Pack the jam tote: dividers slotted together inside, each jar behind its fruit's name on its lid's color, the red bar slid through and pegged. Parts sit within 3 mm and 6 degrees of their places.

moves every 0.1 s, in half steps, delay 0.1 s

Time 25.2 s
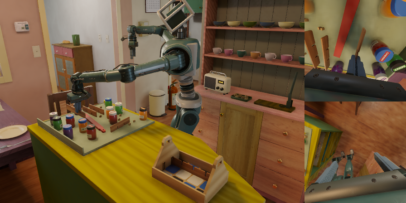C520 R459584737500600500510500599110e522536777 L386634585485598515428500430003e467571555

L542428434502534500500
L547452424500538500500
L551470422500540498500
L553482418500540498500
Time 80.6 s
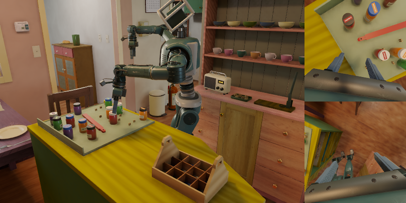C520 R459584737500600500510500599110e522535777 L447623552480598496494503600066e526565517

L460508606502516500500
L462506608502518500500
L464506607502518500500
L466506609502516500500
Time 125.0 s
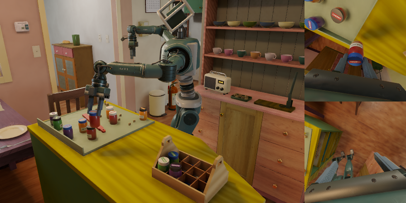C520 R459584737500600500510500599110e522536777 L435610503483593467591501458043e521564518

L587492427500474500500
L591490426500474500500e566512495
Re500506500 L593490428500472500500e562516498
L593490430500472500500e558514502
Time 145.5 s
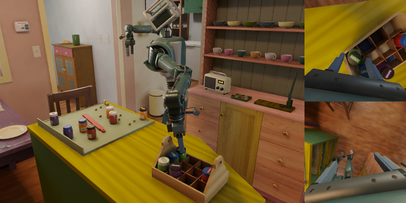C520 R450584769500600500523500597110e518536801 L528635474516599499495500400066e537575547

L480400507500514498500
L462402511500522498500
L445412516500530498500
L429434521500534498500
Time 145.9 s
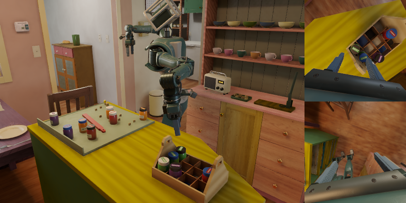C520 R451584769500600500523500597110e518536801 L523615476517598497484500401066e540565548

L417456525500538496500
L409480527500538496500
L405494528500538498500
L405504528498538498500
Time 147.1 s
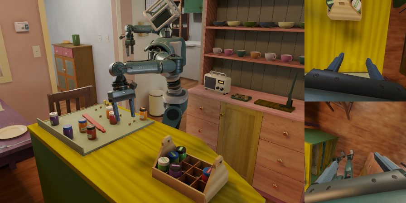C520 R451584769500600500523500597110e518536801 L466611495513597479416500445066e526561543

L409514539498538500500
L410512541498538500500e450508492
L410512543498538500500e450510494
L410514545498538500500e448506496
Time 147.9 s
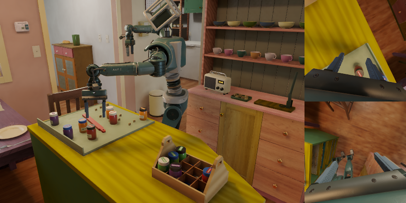C520 R450584769500600500523500597110e518536801 L429617513500596471400500497066e504562540

L412514553498538500500
L414514555498538500500
L416514557496538502500
L418514557496538502500
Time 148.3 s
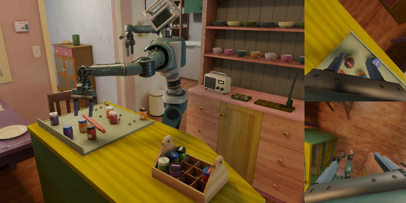C520 R450584769500600500523500597110e518536801 L411620525492595471403500525066e491563541

L418514559498538502500
L418512563498538502500
L420512565498538502500
L422512567496538502500
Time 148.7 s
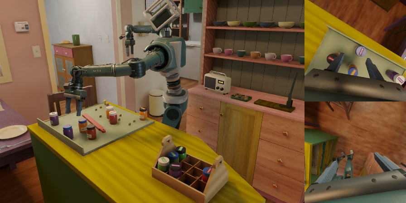C520 R450584769500600500523500597110e518536801 L394622537483594472414499550066e479565545

L422512567496538502500
L424512567498538502500
L425512569498538502500e443504534
L425512571498538502500
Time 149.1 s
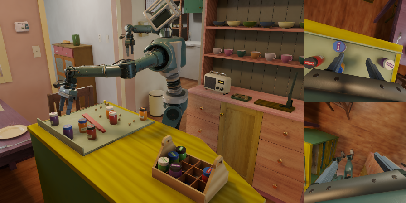C520 R450584769500600500523500597110e518536801 L378625551475594476431500572066e467567551

L423510575498536502500
L423514577500532502500
L423518575500526502500
L434524565500516502500
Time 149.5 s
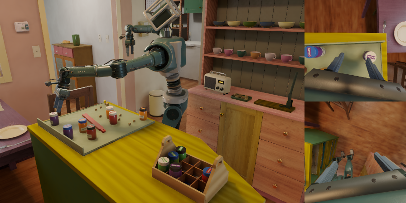C520 R450584769500600500523500597110e518536801 L361627567468593482451500587066e454569560

L448526554500508502500
L469524531
L486518513
L496512502
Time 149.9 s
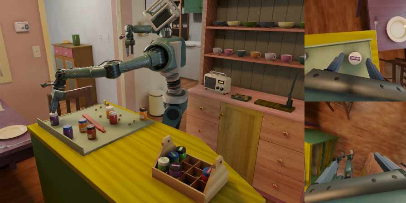C520 R450584769500600500523500597110e518536801 L352633576466593484455500589066e444573572

hold
L500502500
hold
hold
hold
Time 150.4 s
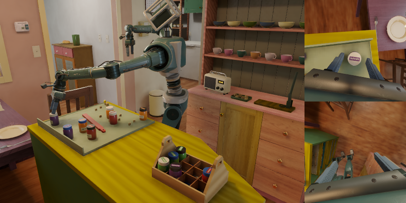C520 R451584769500600500523500597110e518536801 L352634576466593484455499590066e444573573

L500506498500502500500
L500514498
L500524498
L498528500500500500490
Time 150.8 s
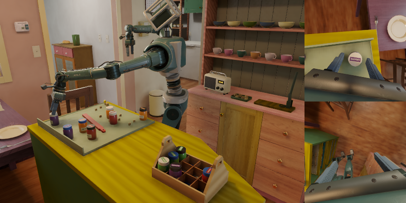C520 R451584769500600500523500597110e518536801 L352635576466593484456499590066e444574573

L500526500
L500520502
hold
hold
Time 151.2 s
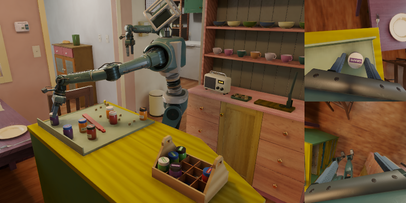C520 R451584769500600500523500597110e518536801 L352640576466593484456499590056e443576574

hold
L500500500500500500476
hold
hold
hold
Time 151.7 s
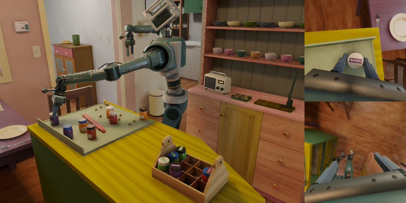C520 R451584769500600500523500597110e518536801 L351640576466593484456499590044e443576574

hold
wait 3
L500492498e500490498
L500478498e504482494
L504454494
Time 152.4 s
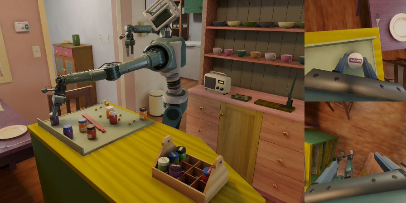C520 R450584769500600500523500597110e518536801 L352639576466593484456499590043e443574573

L513440485
L531434465500496500500
L550438444500494500500
L563450428500490500500
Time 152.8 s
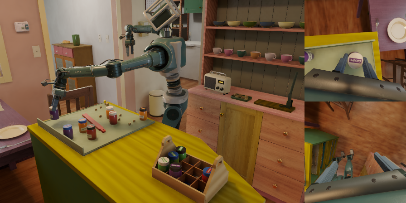C520 R450584769500600500523500597110e518536801 L358626569466593483454499589043e450569565

L569462421500488500500
L573474419500486500500
L575480417500484500500
L575484417500482500500
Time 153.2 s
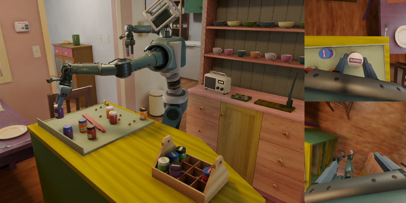C520 R450584769500600500523500597110e518536801 L371620555467593481447499585043e461567555

L575486419500482498500
L577484419500482498500
L577484421500484500500
L579482423500484500500
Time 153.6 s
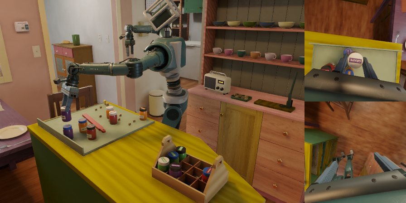C520 R450584769500600500523500597110e518536801 L389617536471593476436499577043e480565545

L581482423500482500500
L583482425500482500500
L583482425500482500500e571496485
L583482429500484498500e568500489
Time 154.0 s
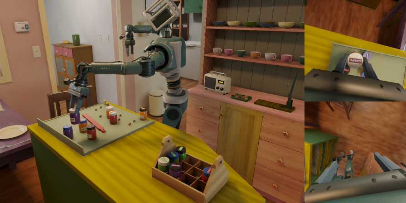C520 R450584769500600500523500597110e518536801 L404614522473593473428499569043e491563542

L585480429500484498500e568504491
L587480433500482500500e568498497
L588482435500482500500
L590480437500482500500
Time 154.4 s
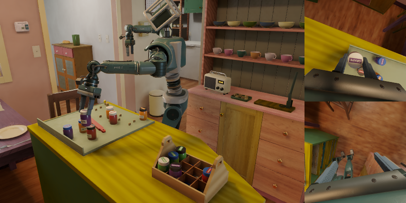C520 R450584769500600500523500597110e518536801 L424609506478593470419499558043e509563540

L590478437500484500500
L592480438500484500500
L594480440500482498500e552502508
L596480440500482498500
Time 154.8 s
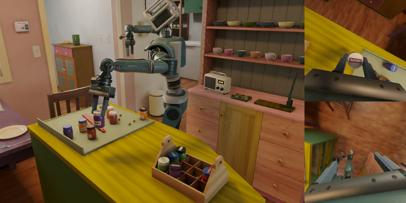C520 R451584769500600500523500597110e518536801 L443605493482593468412499548043e521562542

L594480442500484500500
L594482446498484500500
L596482448498482500500
L598480450500482500500
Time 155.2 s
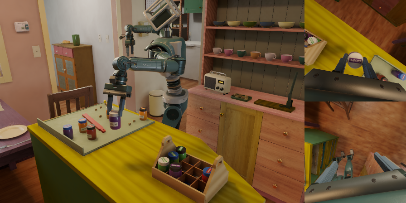C520 R451584769500600500523500597110e518536801 L463601481486593465407499537043e531561544

L600482452500482500500
L600482454500482500500
L600484454500482500500
L600484456500484500500e522502509
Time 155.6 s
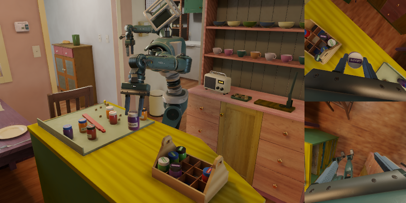C520 R451584769500600500523500597110e518536801 L481598473489593464404499526043e536560546

L602484458500484498500
L605486460500482498500
L603490460500482500500
L603504460498484500500
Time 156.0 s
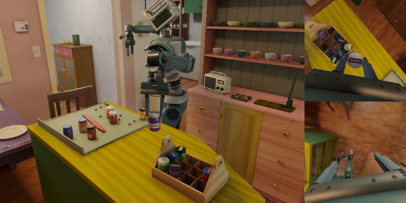C520 R451584769500600500523500597110e518536801 L502595464494593463401499514043e540560548

L599520462498484500500
L589544467500484500500
L575566471500484500500
L551586478500488498500
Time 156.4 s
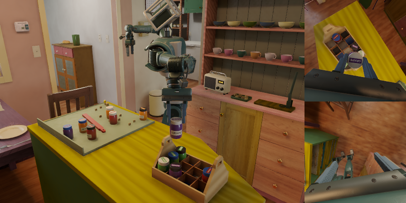C520 R451584769500600500523500597110e518536801 L522601456498593463400499503043e542561549

L534596487500490498500
L518592493
L508576498500496500500
L502552500
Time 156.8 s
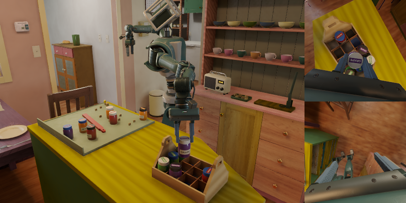C520 R451584769500600500523500597110e518536801 L528622453501593462400499496043e540572548

L500530500
L500512500
L500504502
hold
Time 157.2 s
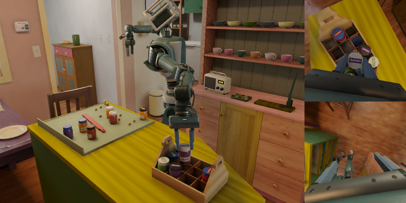C520 R450584769500600500523500597110e518536801 L528626453501593462400499496043e539574548

L500500500
hold
hold
L500506502
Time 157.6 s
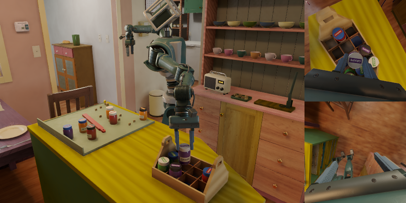C520 R450584769500600500523500597110e518536801 L528626453501593463400499496043e539574548

L500516502
L500528502
L500534500498500500500
L500538500
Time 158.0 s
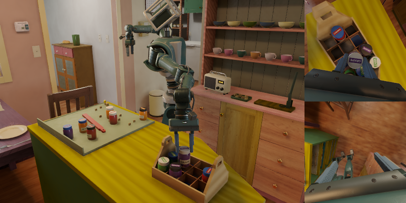C520 R451584769500600500523500597110e518536801 L528630454501593462400499496043e539576549

L500538500
L500536500
L498532500
L500524500
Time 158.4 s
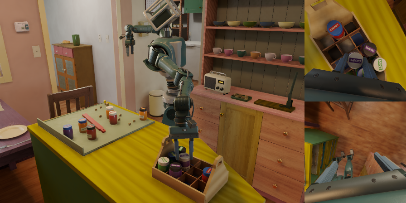C520 R450584769500600500523500597110e518536801 L528638454501592462400499496043e538580549

L500516500500500500510
L502508502500500500509
hold
L500500500
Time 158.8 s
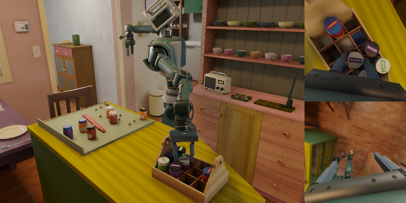C520 R450584769500600500523500597110e518536801 L528641454501592462400499496052e537582549

hold
hold
hold
L500490500
L500476500500500500514
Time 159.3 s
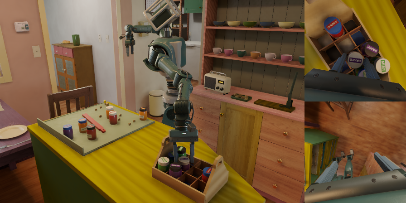C520 R451584769500600500523500597110e518536801 L528641454501592462400499496052e537582549

L500452502
L498432502
L484412507502502500500e516454499
L468406511e514446497
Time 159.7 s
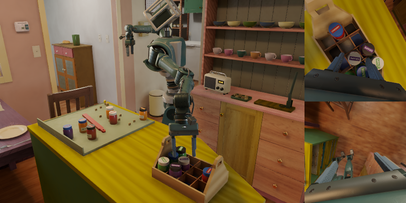C520 R451584769500600500523500597110e518536801 L528632454501592462400499496066e540578549

L441418520502504500500
L419440531502506500500
L403468536504508500500
L397490538504508500500
